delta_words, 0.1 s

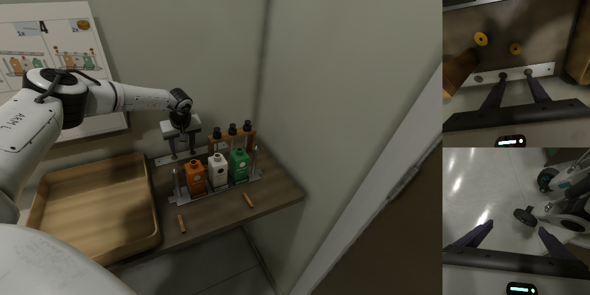R 160 885 -427, -29 94 20, 11 -18 98, 128. L -151 537 627, -11 95 29, -93 0 -38, 59. Base. Head 32 40. Camera 1369, 0 64 77, 100 0 0

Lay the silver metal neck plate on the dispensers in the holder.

L right 1 down 12 tipaway 0 open 5 B500500500
